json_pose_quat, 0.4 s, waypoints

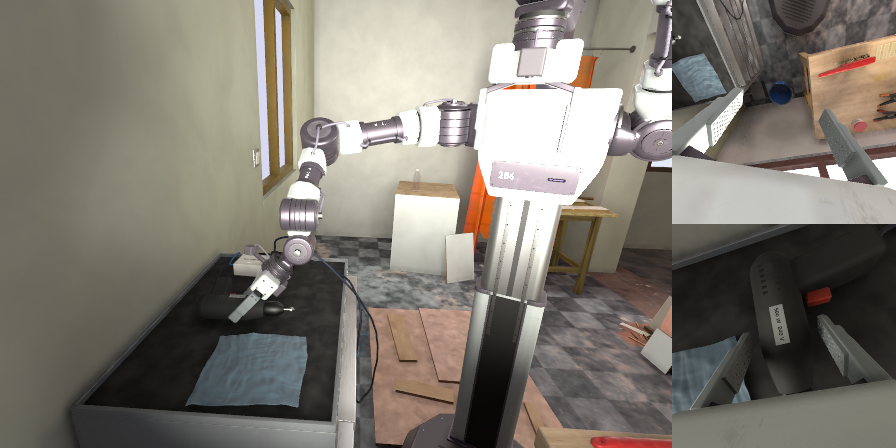R 521 -578 994, 31 -59 -74, -89 -46 0, 84. L 445 -31 1421, 0 0 -100, 0 100 0, 104. Camera 1059 -3 1463, -83 -47 -31, -50 87 2
{"right": {"position": [0.521, -0.578, 0.994], "rotation": [0.187, 0.798, -0.485, 0.305], "gripper": 0.084}, "left": {"position": [0.445, -0.031, 1.421], "rotation": [0.001, 0.000, -1.000, -0.001], "gripper": 0.104}}

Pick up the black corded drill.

{"right": {"position": [0.520, -0.580, 0.982], "rotation": [0.184, 0.800, -0.481, 0.308]}, "left": {"position": [0.445, -0.030, 1.421], "rotation": [0.001, 0.000, -1.000, 0.000]}}
